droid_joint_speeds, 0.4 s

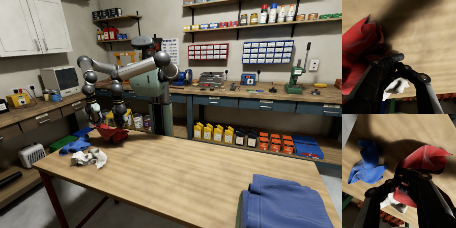R joints 115 18 -118 88 -70 24 22, 577 -106 983, 0 0 -100, -73 68 0, 0, tips 0 -5 142, 23 3 144, 0 12 147, -23 5 144. L joints 117 20 -117 96 -69 23 62, 545 96 989, 0 -1 -100, 22 97 -1, 0, tips 0 2 142, 23 2 144, 0 -14 149, -23 1 144. Torso joints 717. Base. Camera 1333 844 1463, -83 -42 -37, -43 90 -5

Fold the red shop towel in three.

[0.15, -0.03, 0.01, 0.00, -0.07, 0.15, -0.34, 1.00, 0.000, 0.000, 0.000, 0.000, 0.000, 0.000, 0.000, 0.000, 0.000, 0.000, 0.000, 0.000, 0.18, 0.00, -0.04, 0.01, -0.01, 0.16, -0.61, 1.00, 0.000, 0.000, 0.000, 0.000, 0.000, 0.000, 0.000, 0.000, 0.000, 0.000, 0.000, 0.000, 0.000, 0.000, 0.000, 0.000]
